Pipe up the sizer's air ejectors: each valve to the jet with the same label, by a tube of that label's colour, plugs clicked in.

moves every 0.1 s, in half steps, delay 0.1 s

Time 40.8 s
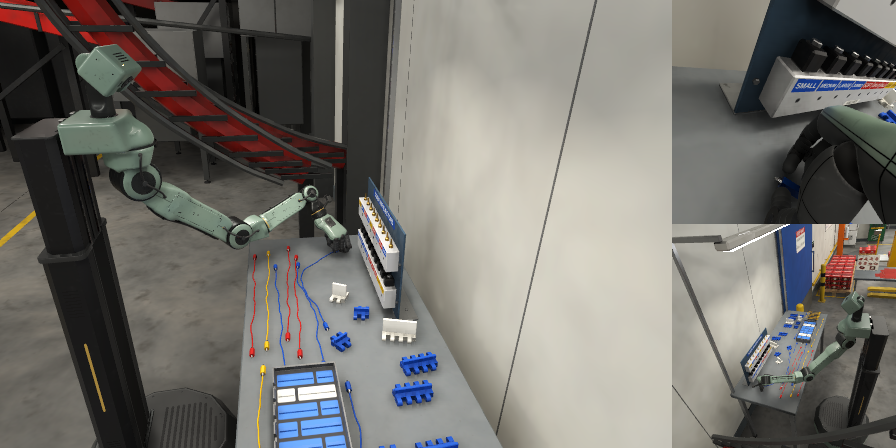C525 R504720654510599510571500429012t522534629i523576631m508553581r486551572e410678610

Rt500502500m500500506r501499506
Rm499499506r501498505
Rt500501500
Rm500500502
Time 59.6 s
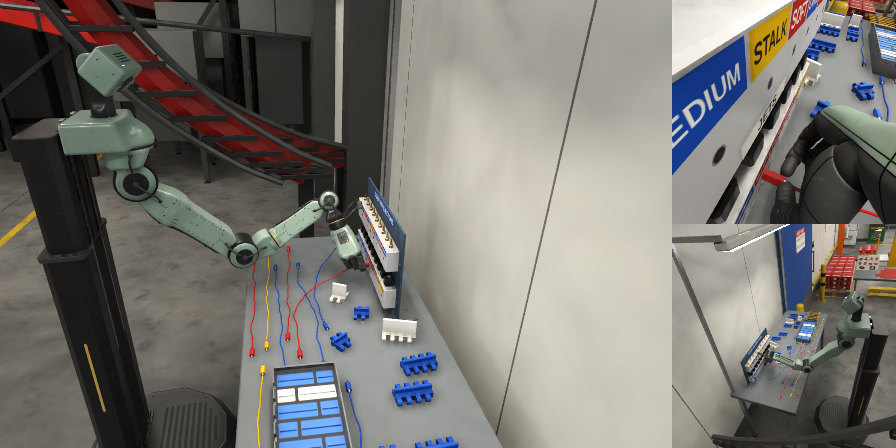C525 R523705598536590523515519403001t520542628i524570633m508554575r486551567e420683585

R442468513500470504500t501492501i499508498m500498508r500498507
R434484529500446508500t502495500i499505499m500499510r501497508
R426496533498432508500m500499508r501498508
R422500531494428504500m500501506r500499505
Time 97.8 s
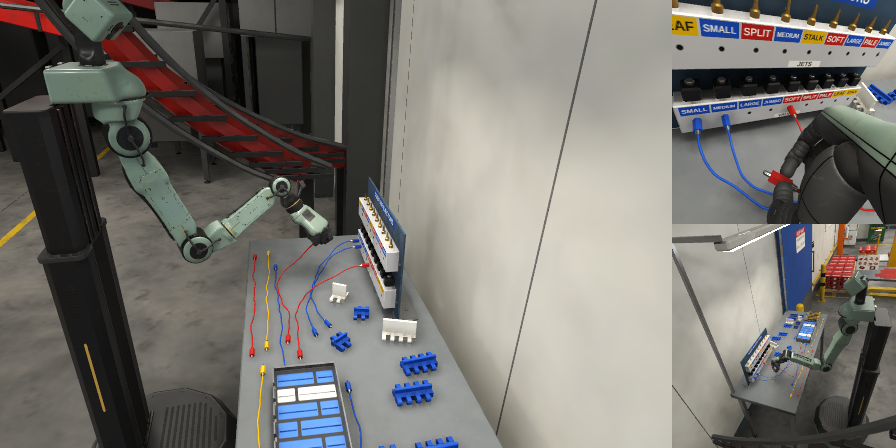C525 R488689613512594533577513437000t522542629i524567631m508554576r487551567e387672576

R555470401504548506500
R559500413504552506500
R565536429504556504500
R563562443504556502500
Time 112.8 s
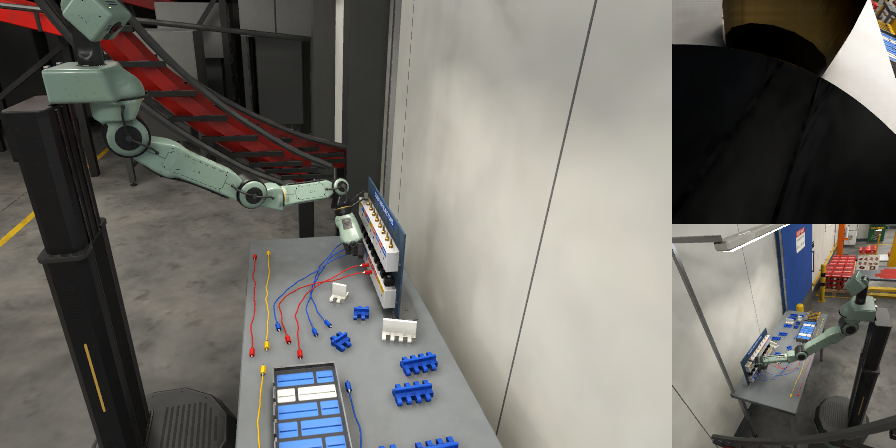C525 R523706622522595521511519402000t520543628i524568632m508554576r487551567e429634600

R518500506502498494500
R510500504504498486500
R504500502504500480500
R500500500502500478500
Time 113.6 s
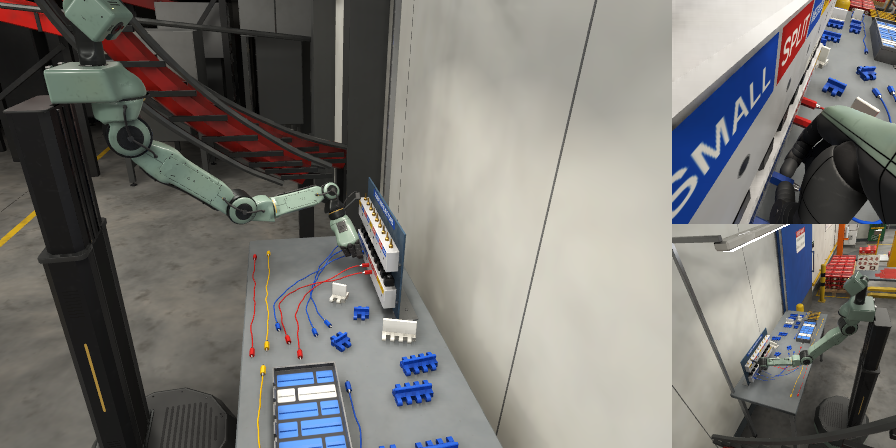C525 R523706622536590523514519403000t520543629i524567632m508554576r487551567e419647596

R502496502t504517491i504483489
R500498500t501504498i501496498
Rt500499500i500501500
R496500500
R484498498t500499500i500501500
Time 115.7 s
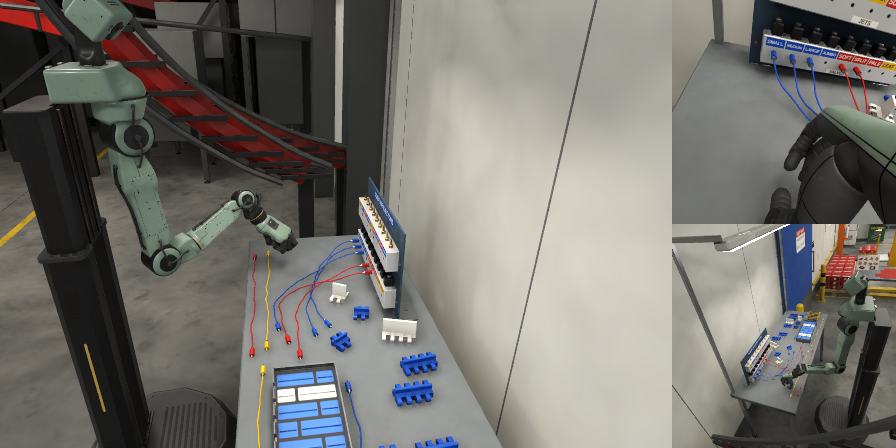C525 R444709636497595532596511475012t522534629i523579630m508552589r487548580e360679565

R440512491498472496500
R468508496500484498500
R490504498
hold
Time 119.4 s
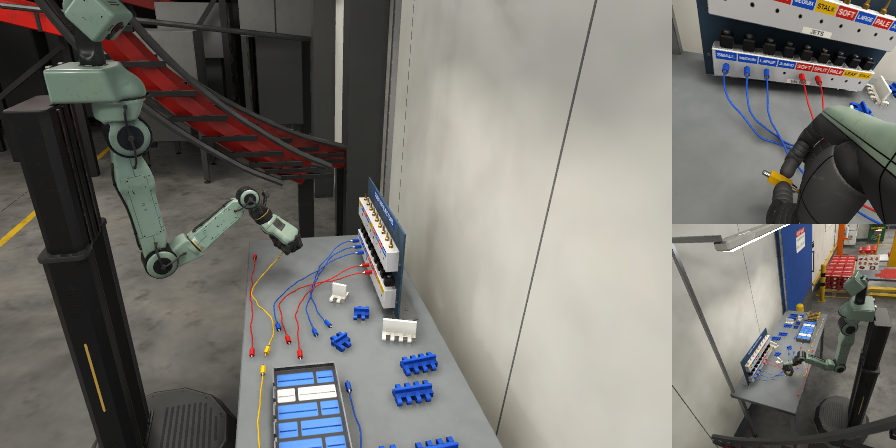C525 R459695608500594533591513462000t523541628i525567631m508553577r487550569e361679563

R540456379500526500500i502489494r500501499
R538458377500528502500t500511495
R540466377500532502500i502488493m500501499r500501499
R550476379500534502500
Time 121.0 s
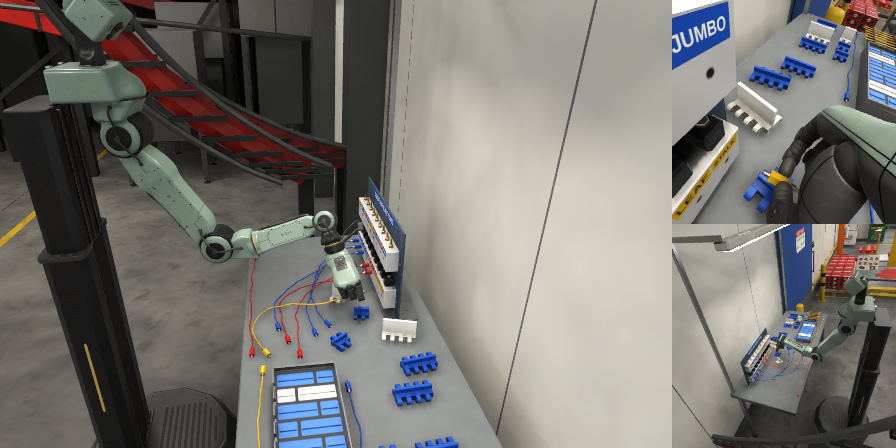C525 R520703549528593524516520403000t523541629i526566631m508554576r487552568e409664561

R530518508
hold
R502502504t501510495i501489493
R500500502t501507497i500492495m500500499
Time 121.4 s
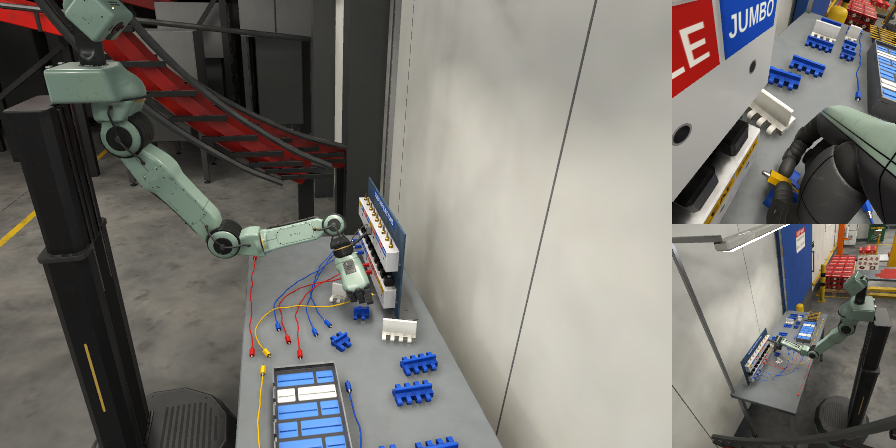C525 R525706550529593523516519403000t523541629i526566631m508554576r487552568e414660562

Rt500504498i499494496
hold
hold
hold
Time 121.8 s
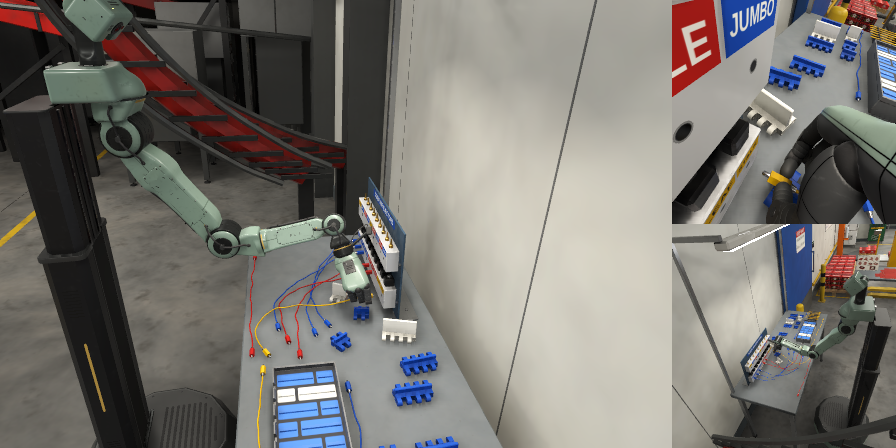C525 R525706550530593523516519403001t523541629i525566631m508554575r487552568e414660562

hold
R512500502
R522498502500498502500
R524498502498496502500
R518500502
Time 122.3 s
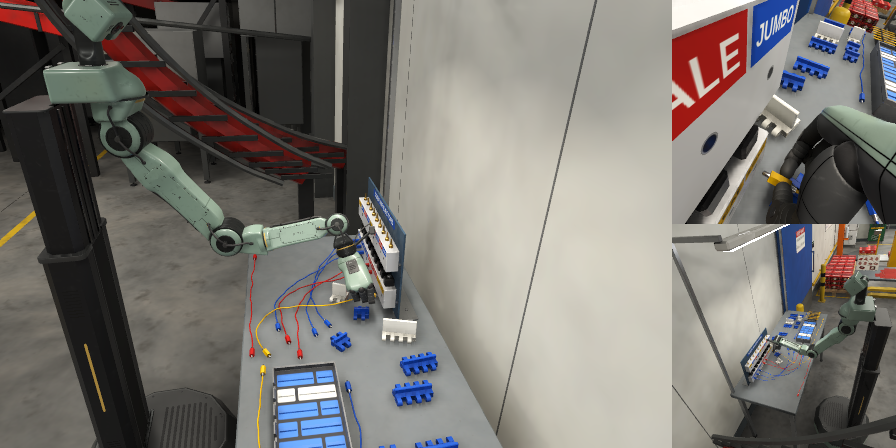C525 R528706550528593523517519403001t523541629i525566631m508554575r487552568e416658562

R514500502
R512498502
Rt500506498m500500501
Rt501507498i501493496
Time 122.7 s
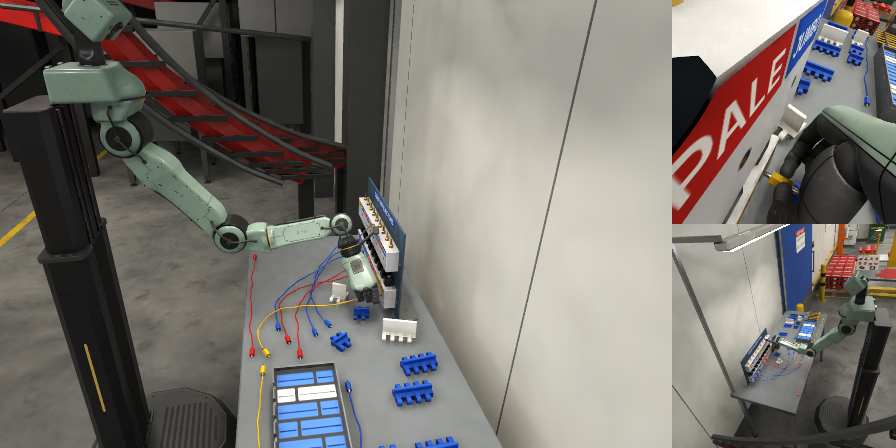C525 R531706550528593523517518403001t522541629i525566631m508554575r487552568e420656562

Rt502508497i502492495
Rt502509496i502490494
Rt502510496i502489494
Rt502511495i502488493
R504498502500500502500t502514493i503486491
R504496502500504510500t504521489i505480486r500500501
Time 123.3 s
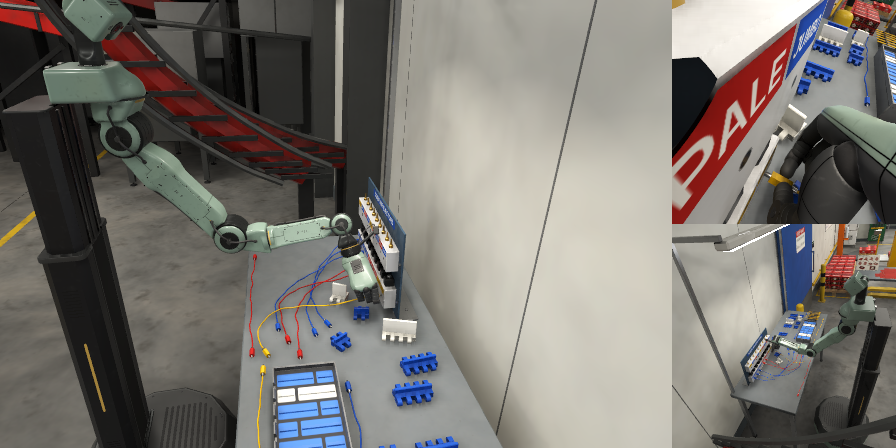C525 R531706550528593523517518403000t522541629i525566631m508554576r487552568e420655562

R506494504500508516500t504524486i505477483
R510496506t504525486i505476483
R516498506r500500499
R520498506500500500500
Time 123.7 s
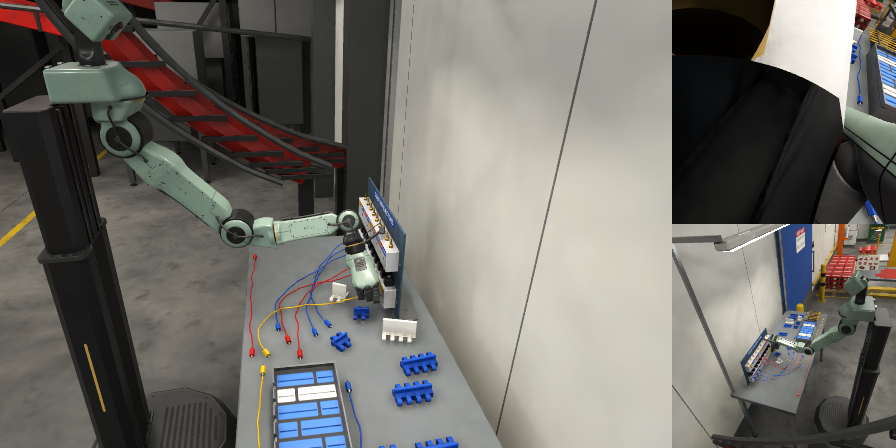C525 R531706551522595522512519403000t522542629i525567631m508554576r487552568e425651563

R522498508i506475482
R526498508
R528500508t506524485i506475482
R528498508
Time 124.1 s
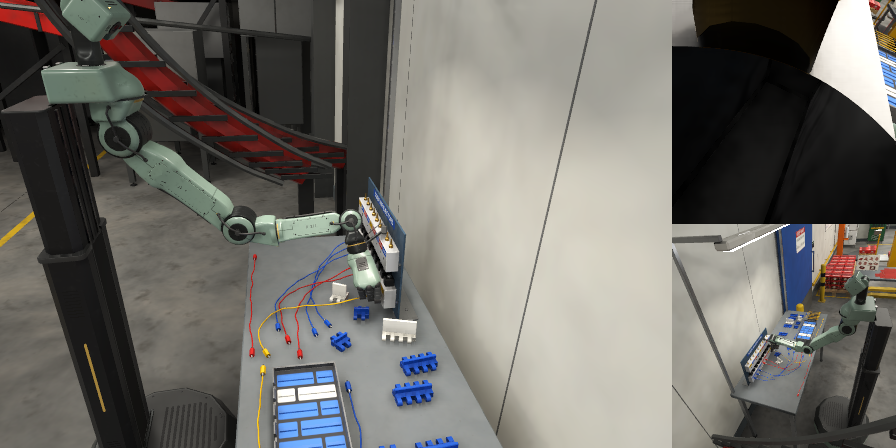C525 R532706551521595521511519403000t518543628i524567632m508554576r487552567e428648563

hold
R514498506500498492500
R504498502502498484500
R500498502502498478500
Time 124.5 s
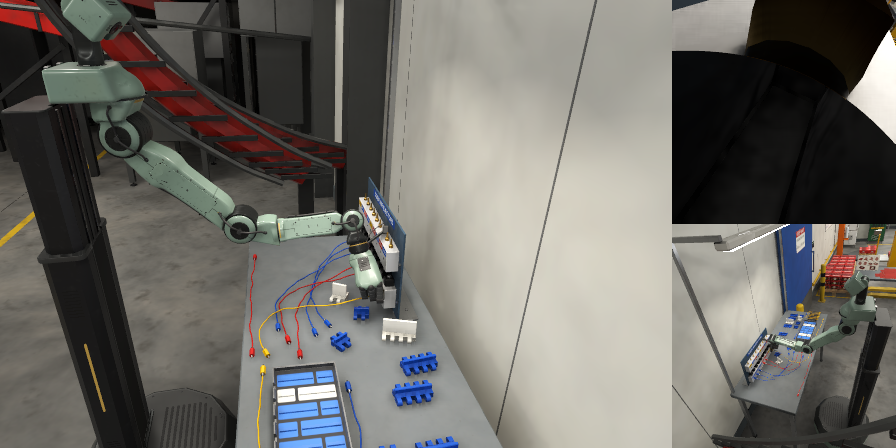C525 R534706551524595522512519403000t518543628i524567632m508554576r487552567e427649563

R496498502502500478500
R498498502502500484500
hold
hold
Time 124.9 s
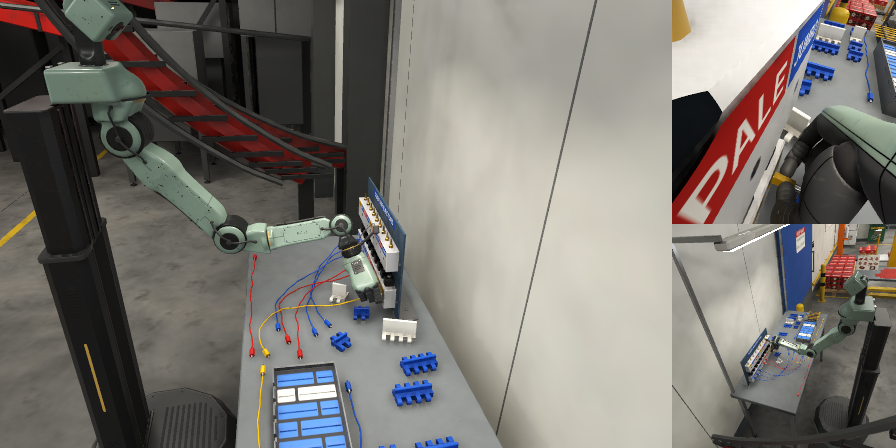C525 R533706551536590523515519403000t520543628i524567632m508554576r487552567e418657563

R500498502t504519490i504480487
Rt501507497i501493496
Rt500499500i499500500
R498500500i500501500
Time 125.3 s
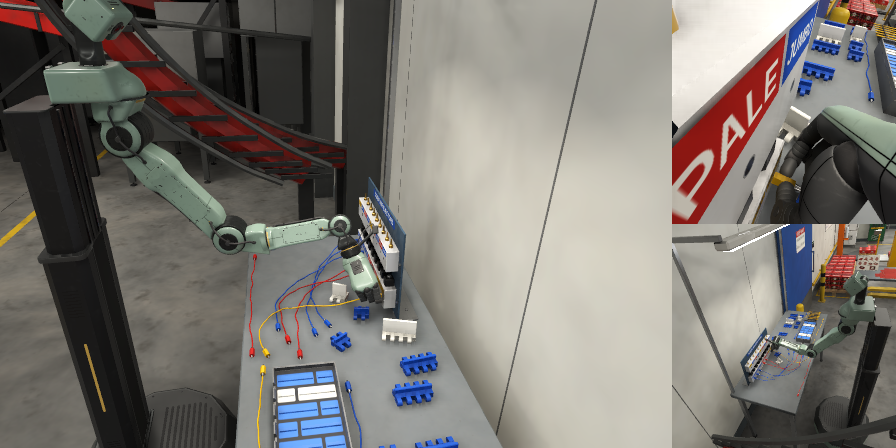C525 R533706551537590523515519403000t519543629i524568632m508554576r487552567e418657563

R486498498t500498500
R470492498i500501500
R458474499500498500500t500497500i500503499
R454458509500494502500t501494500i499508498m500499504r500499503
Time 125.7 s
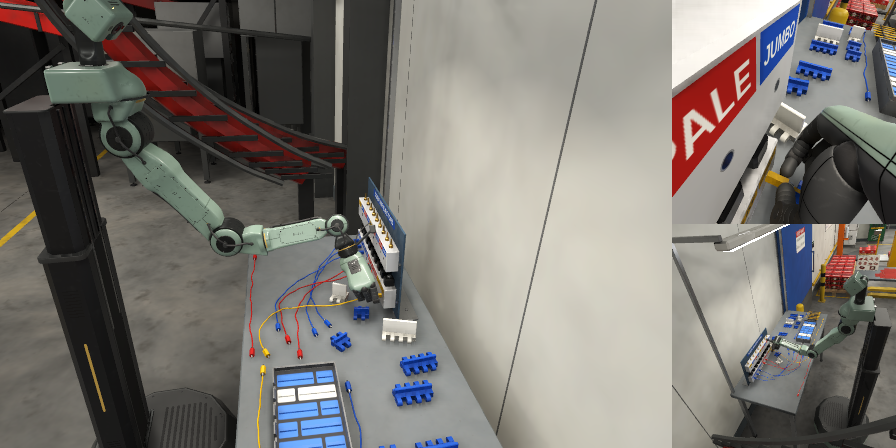C525 R530705551537590523515519403002t519541629i524570633m508554576r487552567e415659562

R449468547500480504500t502491500i499510498m500500507r500499506
R447488587502466508500t502493501i499507499m500500507r500499507
R440500609502456508500t502497500m500500507r500499507
R434500613500452508500t501501500m500499506r500499506
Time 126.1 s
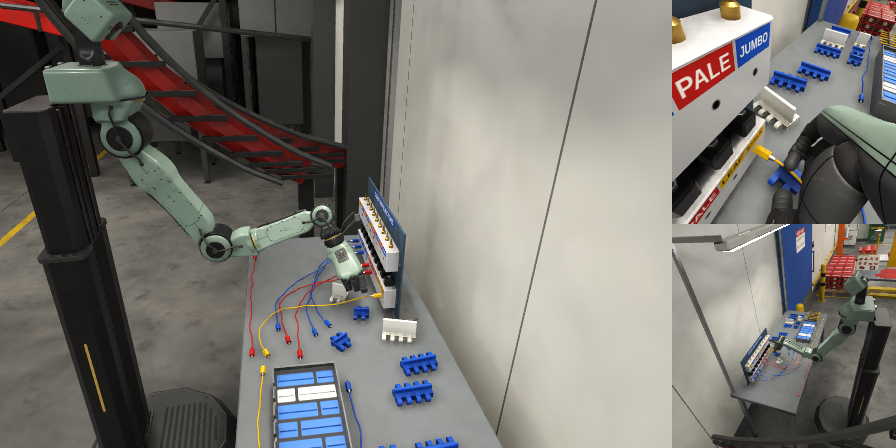C525 R519699561531591529528520406014t521533629i523579631m508554582r487550573e406665564

R426498611500450508500m500499505r500498505
R420498607500448506500
R415502601500448506500
R411504595500448506500
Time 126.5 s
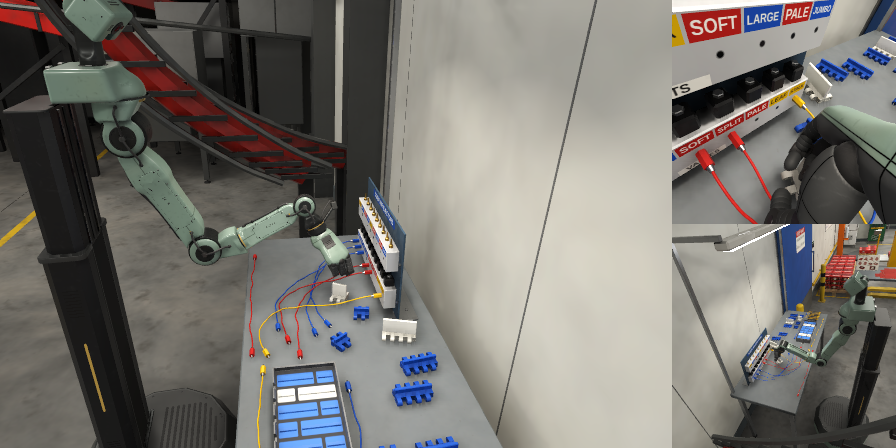C525 R503699585515592536559521422013t522534629i523579631m508553589r487548579e394671568

R405508591500446504500
R401512585500446502500m500500501
R399516577498446502500
R395518571498446500500
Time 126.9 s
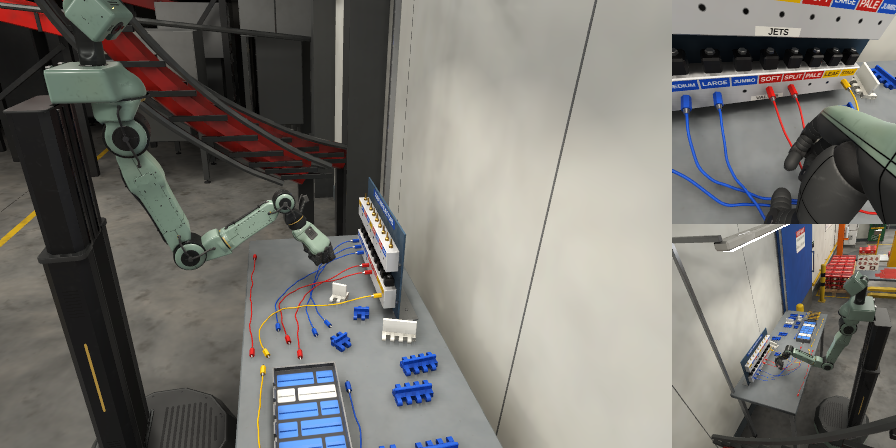C525 R482700605498593537584522450013t522534629i523579631m508553589r487548580e380675569

R391522564500446500500
R389524558500446500500
R387524552500446498500
R385524546502448498500
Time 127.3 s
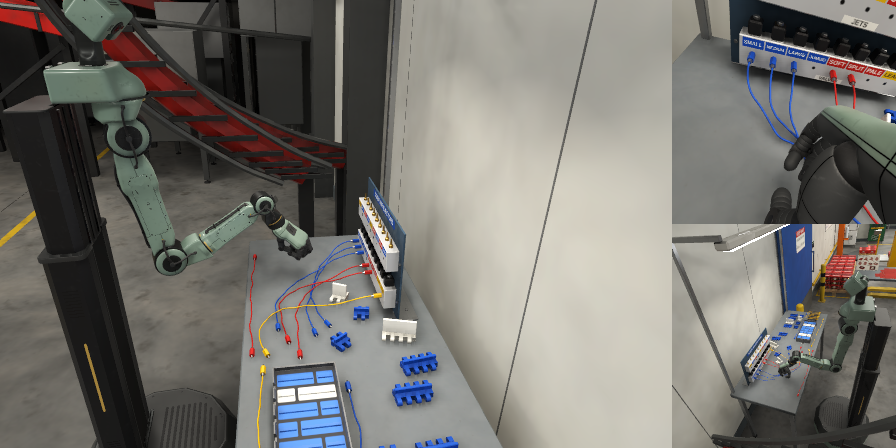C525 R455705621484594530598520492013t522534629i523579631m508553590r487548580e361679563

R387522536502450498500
R396516529502454496500
R418512519502464498500
R446508511502476500500
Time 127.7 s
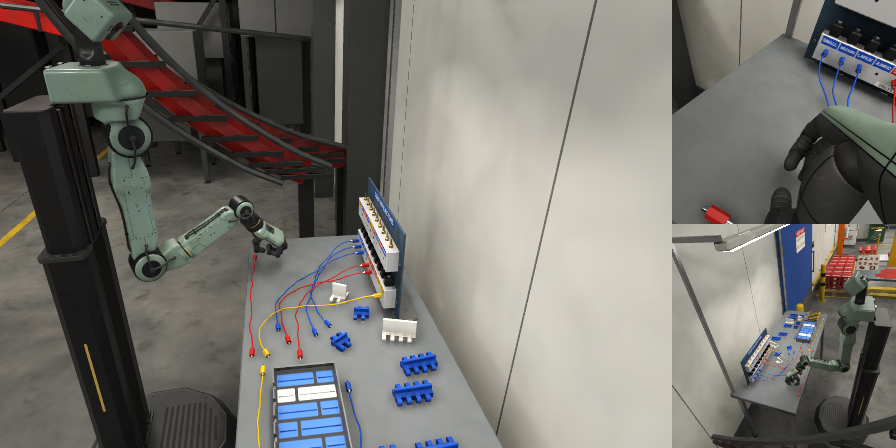C525 R431709628477595524595516526013t522534629i523579631m508553590r487548580e349679555

R472504506502486500500
hold
hold
hold
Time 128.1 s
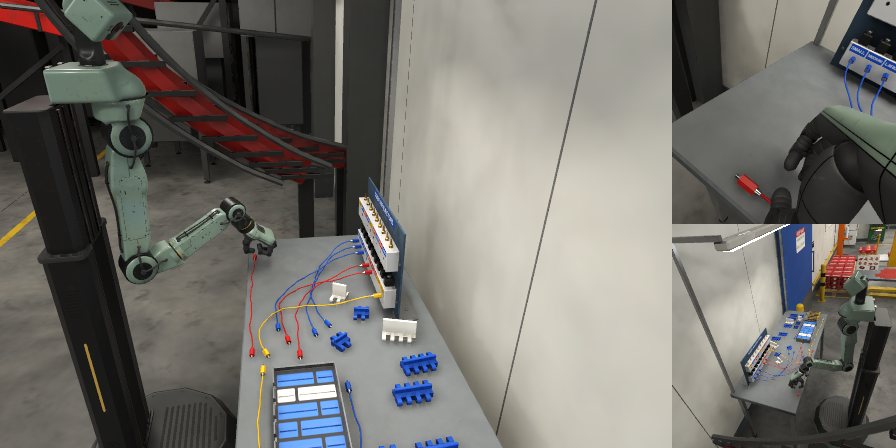C525 R426710629476595522593515534013t522534629i523579631m508553590r487548580e347679554

R490516516
R480530530500500502500
R476538534
R482538528500500502500
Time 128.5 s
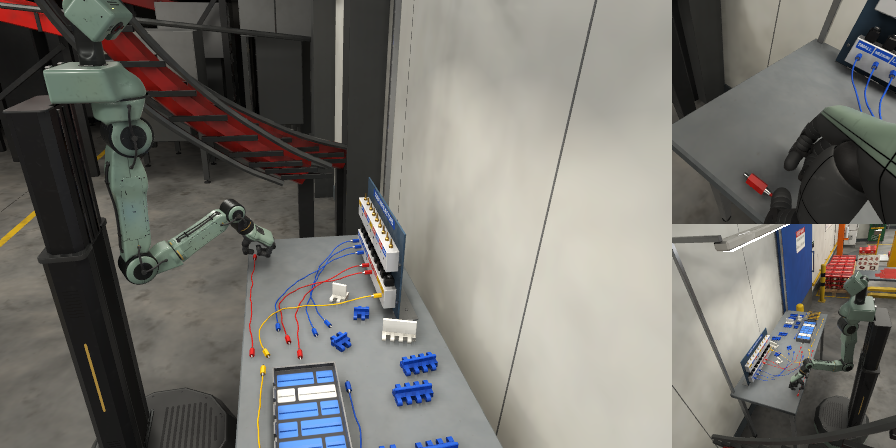C525 R424713632475594522592516534013t522534629i523579631m508553590r487548580e347678553

R488532518
R496524508500502500500
R498514502
R500504500500500500500
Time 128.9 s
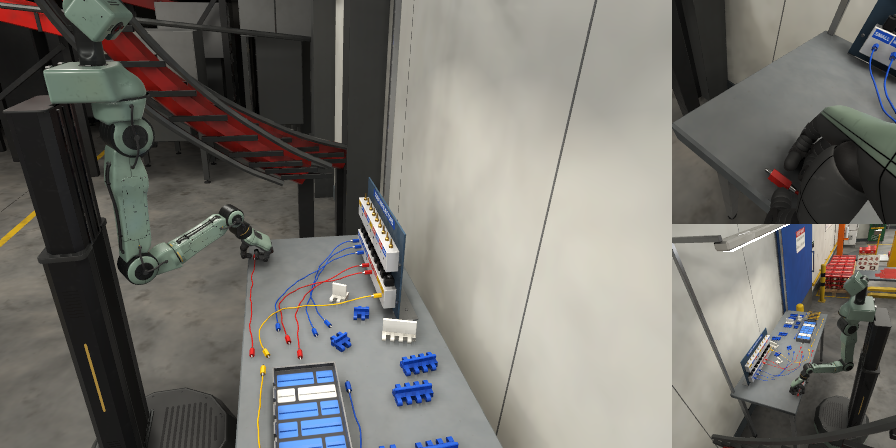C525 R421720636474594522592517534013t522534629i523579631m508553590r487548580e347678552

hold
hold
Rt500503500i500497501
Rt500504500i500496501
Rt500504500i500496500
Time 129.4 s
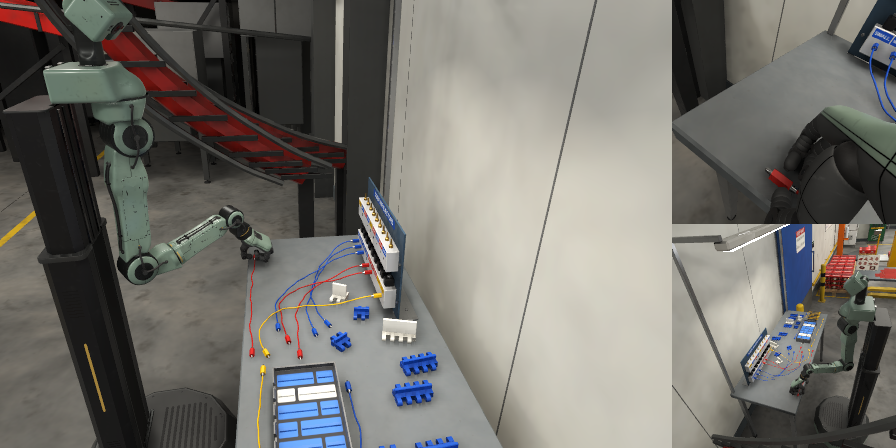C525 R421720636475594522593517534010t522535629i523577630m508553590r487548580e347678552

Ri500495500
Rt500502500i500495500
Ri500496501
Rt500502500i500496500
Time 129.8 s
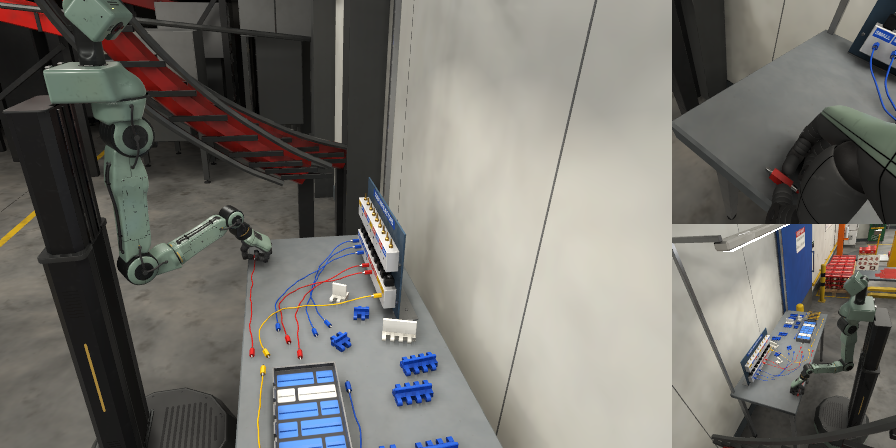C525 R421721636474594522592517534004t522539629i524571630m508553590r487548580e347678552

Rt500503500i501495500
Rt500501500i500499500
Rt501503498i501497498m500500499r500500499
R500490500m500500497r500501497
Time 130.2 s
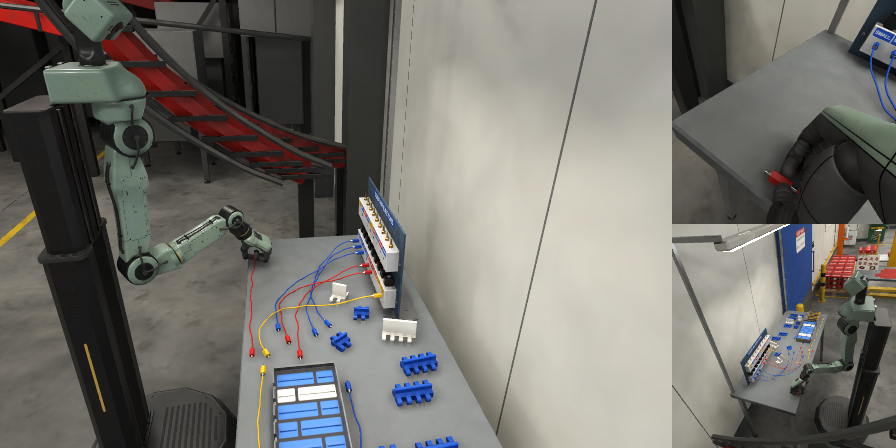C525 R421721636474594522592517534002t522540629i524569631m508553590r487548580e347678552

R500470500t501504498i501496498m500500496r500500497
R518454494500508500500m500500496r500500497
R548450485498520502500t500504499i500496499m500500496r500500497
R576456473498532504500t500505498m500500496r500500497
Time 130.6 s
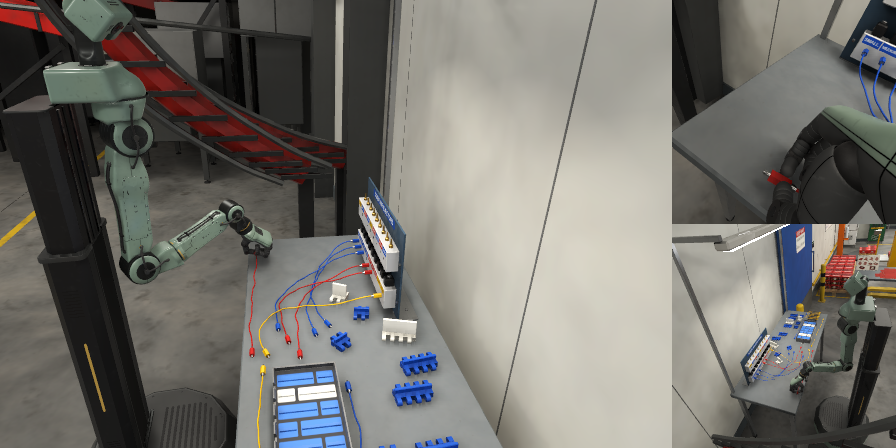C525 R424714635475594523594517529000t523541628i525568630m508553585r487548576e348679553

R599464459496542504500i500495498m500500496r500500497
R609466448496548504500m500500496r500500497
R607466439496550504500t501506498i501494497m500500496r500501497
R601464433498550504500t501507497i501493496m500500496r500501497
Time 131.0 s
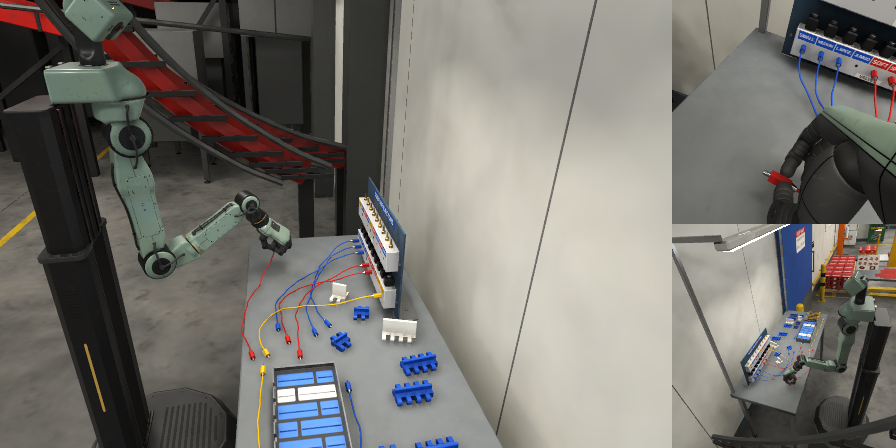C525 R445705626480594529598521498000t522541628i524568631m508553580r487549572e358679562

R597462427498550502500t501509497i502492496m500501497r500501497
R593460421498550500500t501509496i502491496r500501498
R587458417498550500500t501510496i502491495r500502499
R581458411498550502500t501510495i501490494
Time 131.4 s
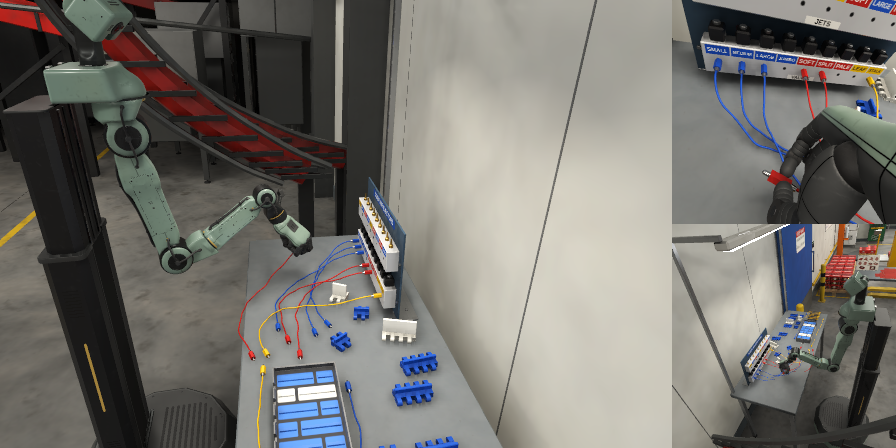C525 R469696607491593535588524458000t522542629i525567631m508554577r487550569e375677568

R577458409498550502500i501489494r500501499
R579470413500554500500t501511495i502489494
R585492421500558498500
R589516435498558498500
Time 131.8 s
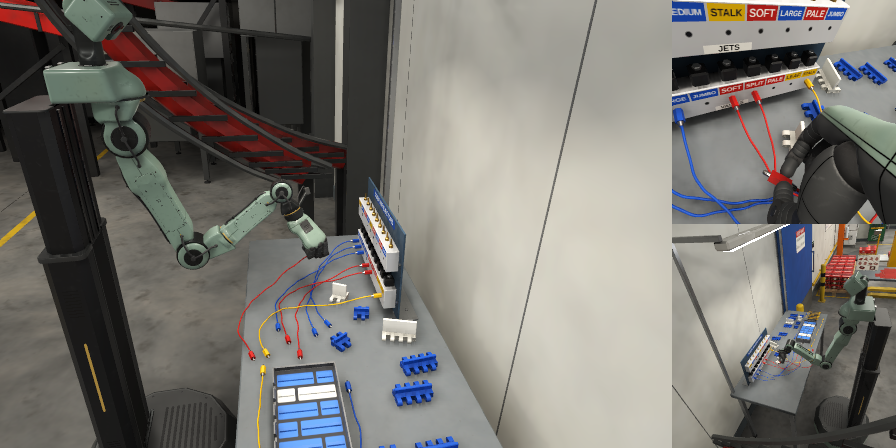C525 R484690591503593537568525431000t522542629i524567631m508554577r487551568e386674568

R591534447496556496500
R589544453496556492500
R585548455494556490500
R579544461494546490500
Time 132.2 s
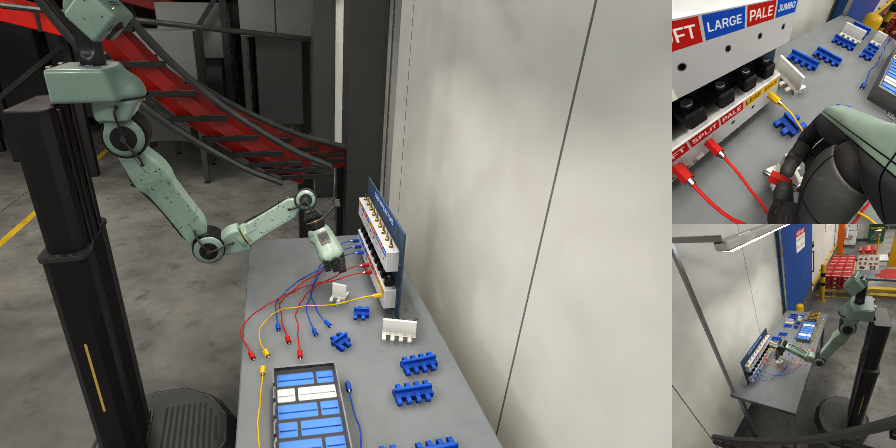C525 R504697578520593531533523409000t522542629i524567631m508554577r487551568e398669569

R570538475496530492500
R558532489496516494500
R546526501
R530518504500502498500
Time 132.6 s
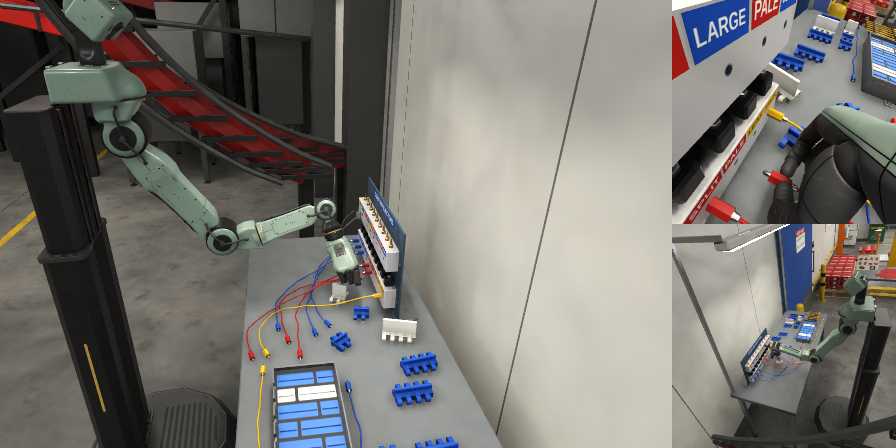C525 R519705573529593523516519403000t522542629i524567631m508554577r487551568e410662571

R514508504
Rt502509495i502490494m500500499
Rt501506497i501493496r500501499
Rt501505498i501494497
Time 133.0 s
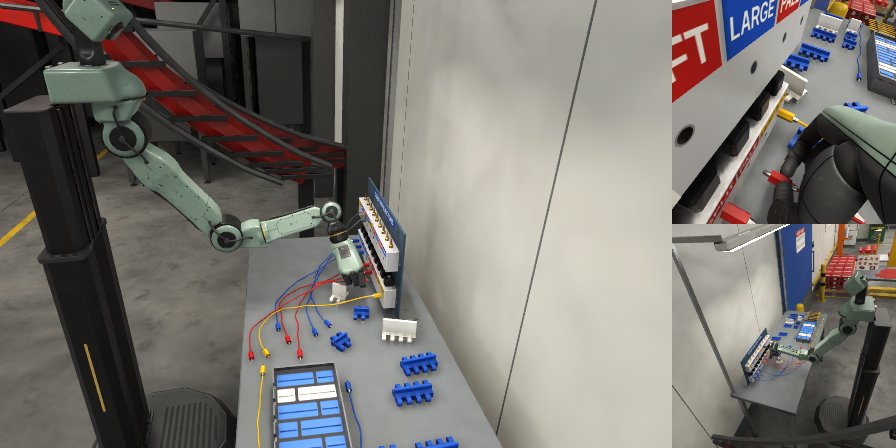C525 R522706574530593523515519403000t522542629i524567631m508554576r487551568e413660572

hold
hold
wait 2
R512498500498496502500
R522498500498494504500
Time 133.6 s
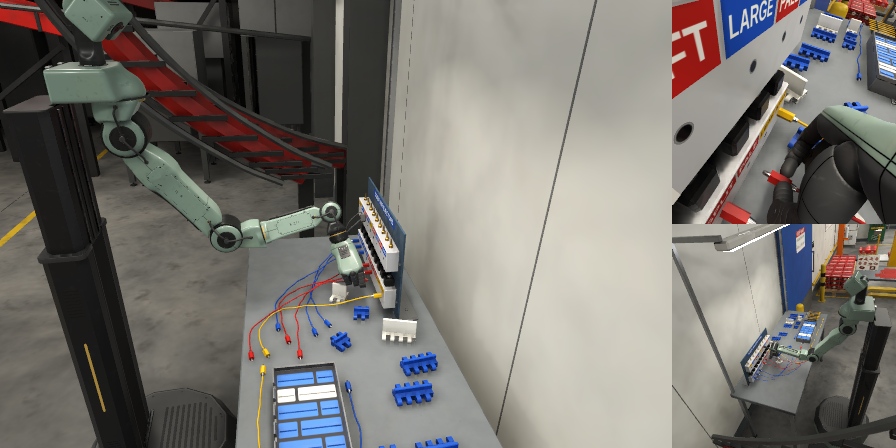C525 R522707574530593523515519403000t522542629i524567631m508554576r487552567e413660572

R522498502500494502500
R518500502
R512500502500500500500
R510498502
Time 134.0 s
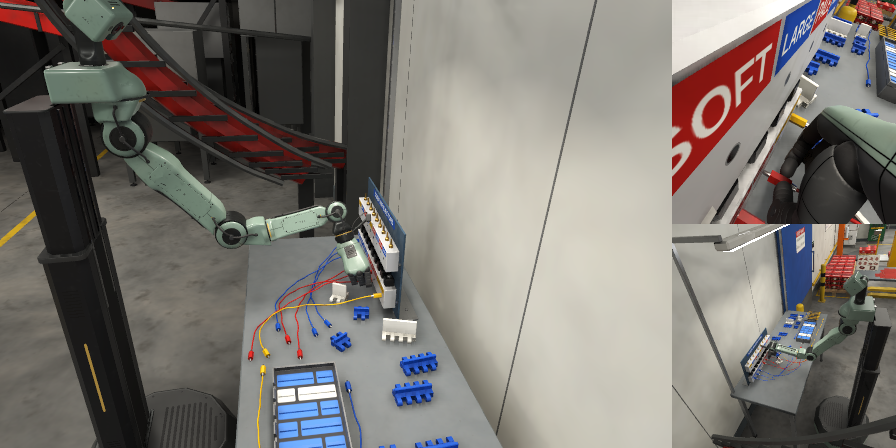C525 R527707574527593524518519404000t522542629i524567631m508554576r487552567e417657572

R508498502
Rt501506497i501493496
Rt502507497i502492495
Rt502508496i502491494
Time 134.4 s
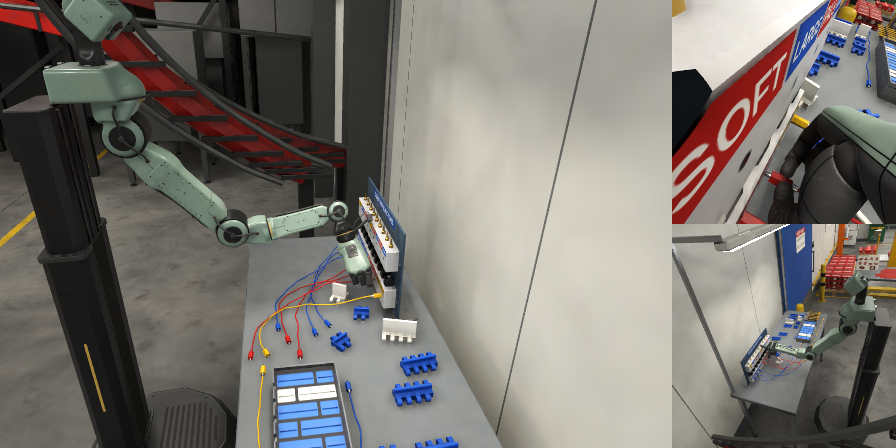C525 R527706574528593523518519403000t522542629i524567631m508554576r487552567e418656572

Rt502509496i502490494
Rt503513494i503487492m500500501r500499501
R504498502500504506500t504521489i504480487
R506496504498508510500t505524486i504477483
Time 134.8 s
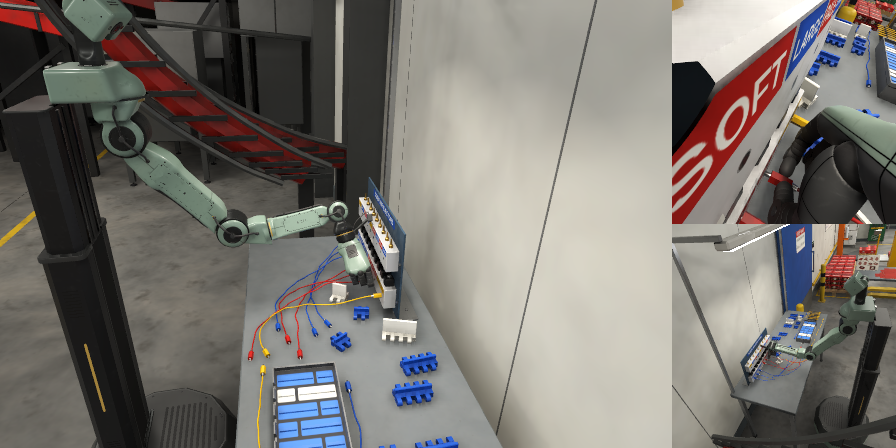C525 R527707574527593523517519403000t522542629i528568632m508554576r487552567e418656572

R512492510t505525485i502475481
R514496508500502502500i504475482m500500499
R518498506
R522500506
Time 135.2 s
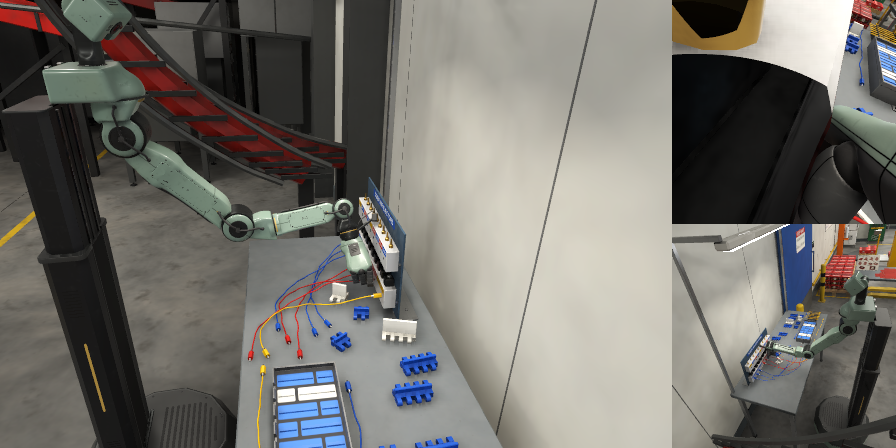C525 R528706575524595522513519403000t520543629i524567631m508554576r487551568e423652574

R526500508
R528500508
R526498508
R524498508500498498500
